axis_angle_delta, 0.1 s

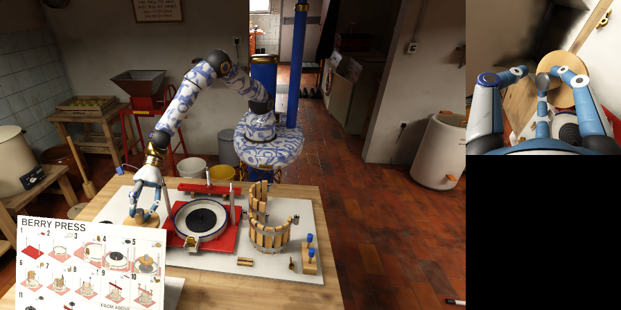R 640 -343 981, 76 -8 -64, -64 6 -77, 38, tips 0 -36 147, 22 9 151, -20 8 151. Base. Camera 1187 55 1545, -84 -14 -52, -15 99 -3

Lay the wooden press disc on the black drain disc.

position: -1.1 4.9 2.1; rotation: 0.44 0.08 0.89 1.1; gripper: 2.3; thumb: 0.0 0.0 0.0; index: -1.6 -0.4 -0.6; middle: 1.6 -0.4 -0.6
base: 0.0 0.0 0.0
